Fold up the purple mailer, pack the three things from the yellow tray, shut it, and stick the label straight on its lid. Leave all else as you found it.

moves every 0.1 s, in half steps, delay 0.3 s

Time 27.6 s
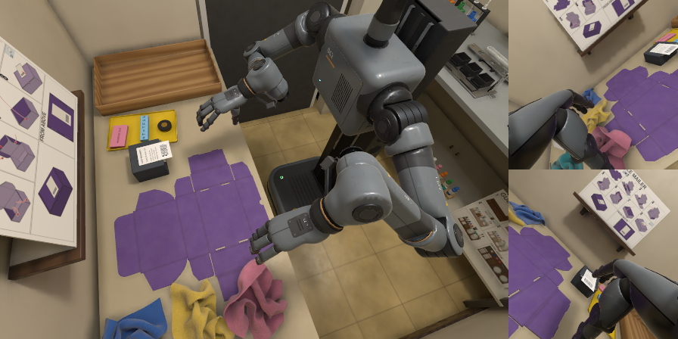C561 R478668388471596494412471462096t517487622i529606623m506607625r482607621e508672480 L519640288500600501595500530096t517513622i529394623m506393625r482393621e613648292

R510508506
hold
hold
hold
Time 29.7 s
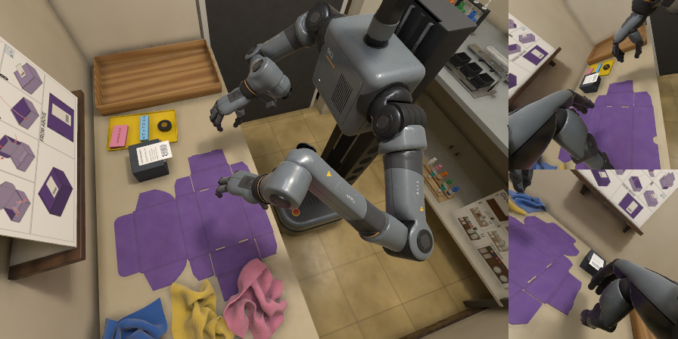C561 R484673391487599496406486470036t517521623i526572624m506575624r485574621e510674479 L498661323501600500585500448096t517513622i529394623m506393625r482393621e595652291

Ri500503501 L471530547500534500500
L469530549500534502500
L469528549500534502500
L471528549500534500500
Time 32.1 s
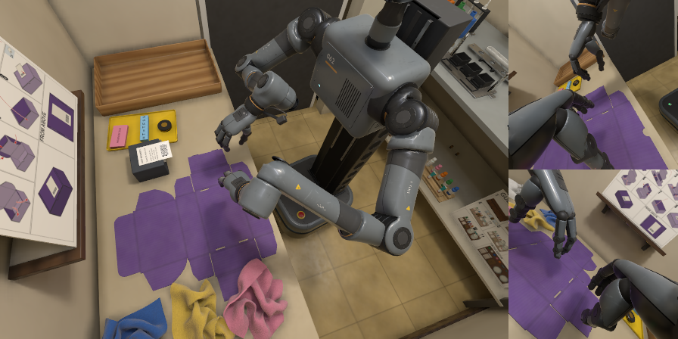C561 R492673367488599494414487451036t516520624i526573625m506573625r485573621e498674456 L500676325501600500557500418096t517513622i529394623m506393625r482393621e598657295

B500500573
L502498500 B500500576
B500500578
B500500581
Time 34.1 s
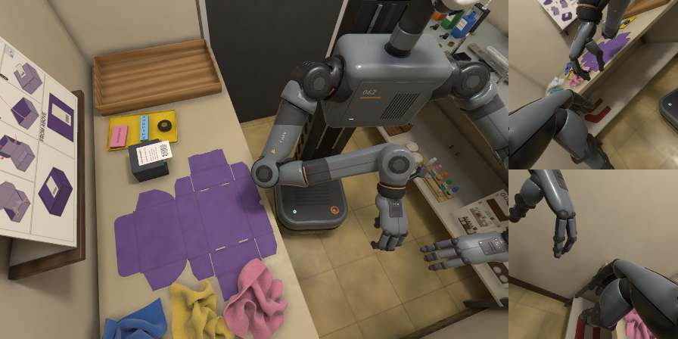C561 R598673301501599487508487401036t516520624i526573625m506573625r485573621e519674346 L640676290500600500599500516096t517513622i529394623m506393625r482393621e707657363

B500500536
R498500500 B500500529
B500500523
B500500516
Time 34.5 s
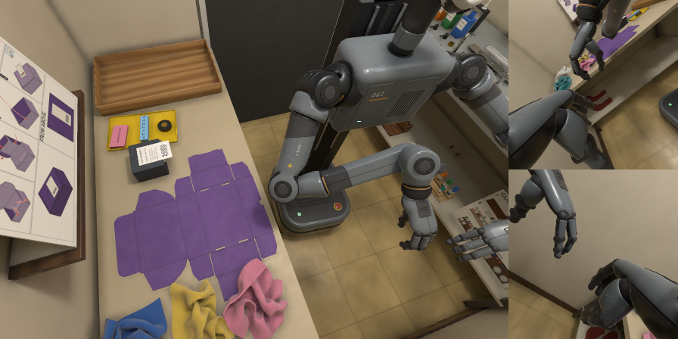C561 R616673302503599487523487404036t516520624i526573625m506573625r485573621e530674334 L659676298500600500595500531096t517513622i529394623m506393625r482393621e714657380

L496500498 B500500510
R498500500 B501500503
B509500500
B523500499
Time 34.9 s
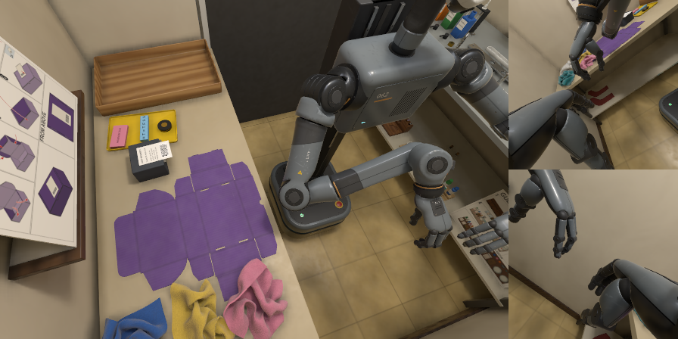C561 R624673304504599487530487406036t516520624i526573625m506573625r485573621e537674330 L668676303500600500592500538096t517513622i529394623m506393625r482393621e717657389

B538500499
B549500499
B555500499
B556500499
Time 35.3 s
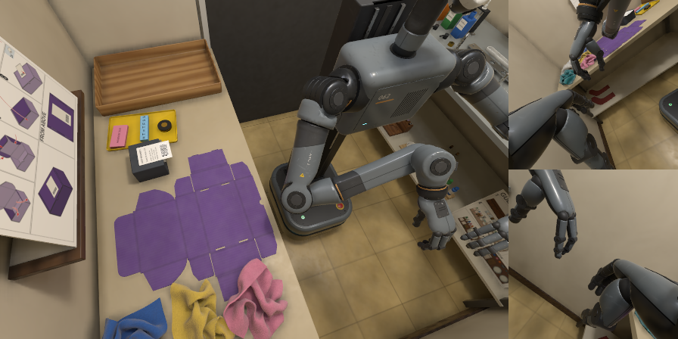C561 R626672301504599486531486406036t516520624i526573625m506573625r485573621e539674325 L669675300500600500592500539096t517513622i529394623m506393625r482393621e718657385

B552500499
B545500499
B534500499
B519500500
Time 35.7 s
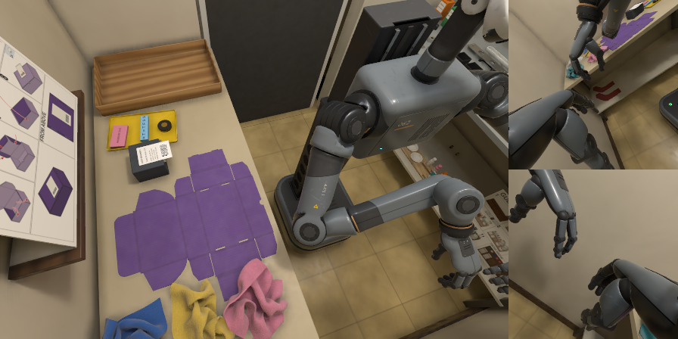C561 R633673277504599487530487406036t516520624i526573625m506573625r485573621e545674303 L677676276500600501592500538096t517513622i529394623m506393625r482393621e725657362

L498496506498500500500 B506500499
B500500495
B499500488
R500500498 B499500480
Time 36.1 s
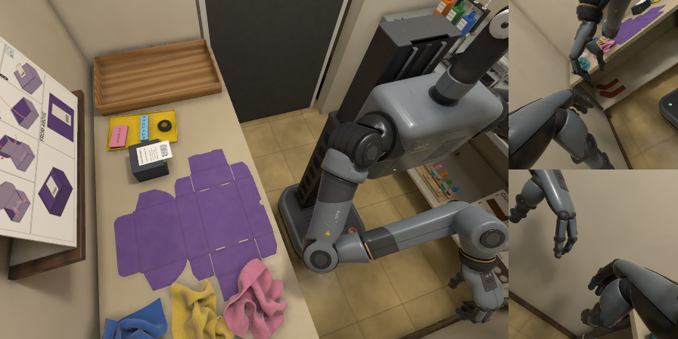C561 R638673262504599488530487406036t516520624i526573625m506573625r485573621e550674289 L681677260500600501592500538096t517513622i529394623m506393625r482393621e730657347

R498502494502502500500 B500500473
L498500498 B500500467
B500500461
B500500455
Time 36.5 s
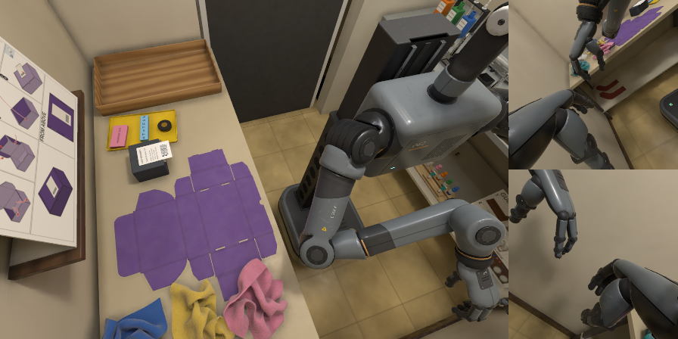C561 R634673262503599487527486405036t516520624i526573625m506573625r485573621e547674291 L677676260500600500594500535096t517513622i529394623m506393625r482393621e729658344

B500500450
L498500498 B500500445
B500500440
R498500500 B500500436
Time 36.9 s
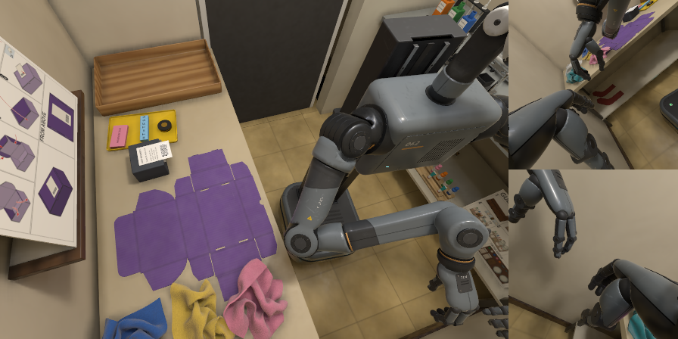C561 R620673260502599487515487402036t516520624i526573625m506573625r485573621e538675299 L663676253500600500597500524096t517513622i529394623m506393625r482393621e724658330

B500500431
B500500428
B500500424
B500500421
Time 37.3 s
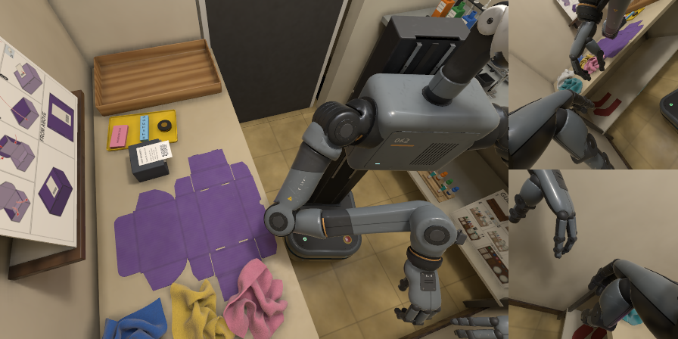C561 R599673260499599487497487401036t516520624i526573625m506573625r485573621e525675313 L639676245500600500600500506096t517513622i529394623m506393625r482393621e714658310

B500500419
L498500502 B500500418
B500500417
B500500416
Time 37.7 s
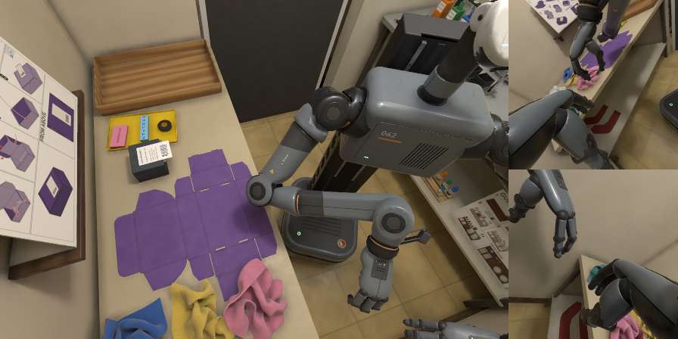C561 R569673267496599488471487405036t516520624i526573625m506573625r485573621e510675341 L604676242500600500598500480096t517513622i529394623m506393625r482393621e690658283

B500500416
B500500417
R500500502 B500500418
B500500419
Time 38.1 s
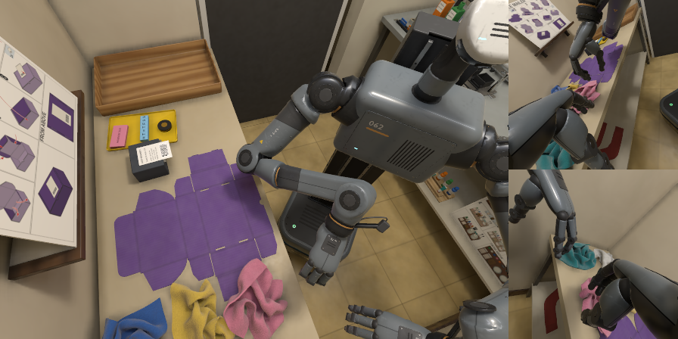C561 R546673280494599489451487414036t516520624i526573625m506573625r485573621e505675361 L574676247500600500591500459096t517513622i529394623m506393625r482393621e671658270

B500500422
B500500425
B500500428
B500500432
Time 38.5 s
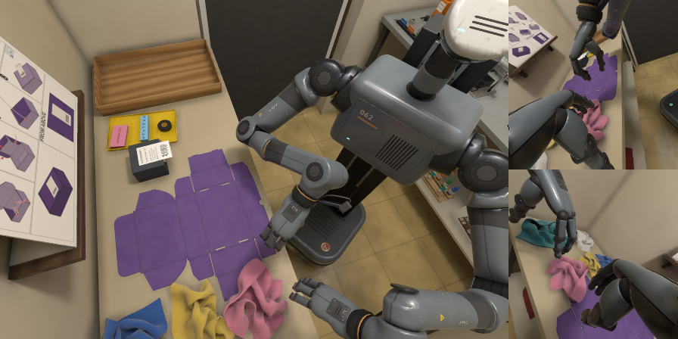C561 R523673299491599491431487429036t516520624i526573625m506573625r485573621e505675389 L543676261500600500578500437096t517513622i529394623m506393625r482393621e642658259

B500500437
B500500442
L502500498 B500500447
R502498498 B500500453
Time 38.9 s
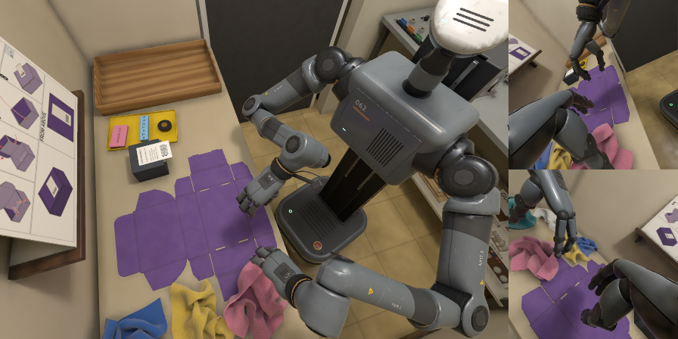C561 R508673321489599493417487446036t516520624i526573625m506573625r485573621e510675412 L519676279500600500562500421096t517513622i529394623m506393625r482393621e615658255

B500500458
B500500464
B500500470
B500500477
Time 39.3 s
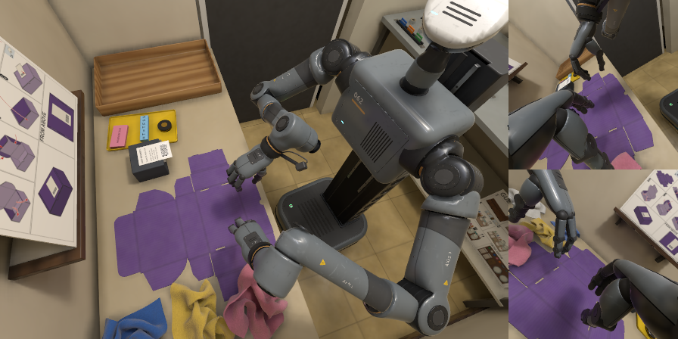C561 R500673338488599495409487460036t516520624i526573625m506573625r485573621e517675428 L504676295500600500548500412096t517513622i529394623m506393625r482393621e595658256

L502498498 B500500483
R500500498 B500500490
L502500498
hold
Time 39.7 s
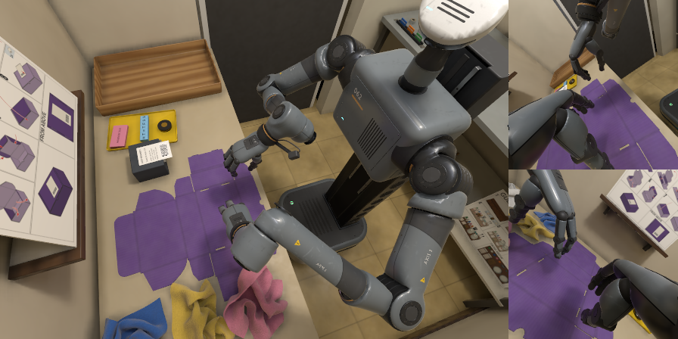C561 R497673349488599496406487469036t516520624i526573625m506573625r485573621e522675437 L497676306500600500539500408096t517513622i529394623m506393625r482393621e583658258

hold
hold
hold
hold
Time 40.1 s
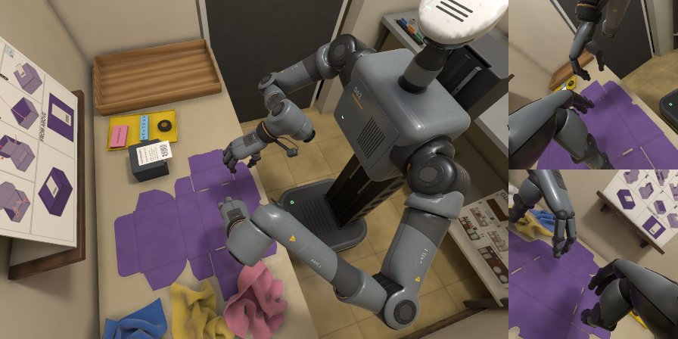C561 R497673351488599496405487471036t516520624i526573625m506573625r485573621e523675438 L496676308500600500538500407096t517513622i529394623m506393625r482393621e581658258

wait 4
R522536495496498510500 L468520505
R542574491495498520500 L438540508500498500500
R548588495493498524500 L426548510
R550586493491496524500 L424548512
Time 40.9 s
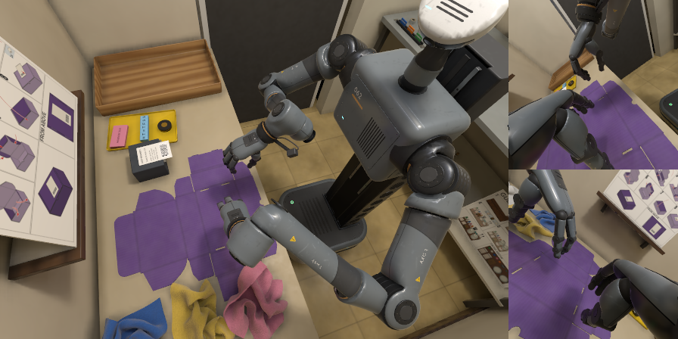C561 R497673351486599496405486471036t516520624i526573625m506573625r485573621e525676440 L495677307500600500538500407096t517513622i529394623m506393625r482393621e580658259

R552586490493494524500e533514531 L426548510500498502500
R548582491493496522500e527510521 L428548508
R524566493494498512500e518508513 L428548508500498502500
R502548496 L428548510500496502500
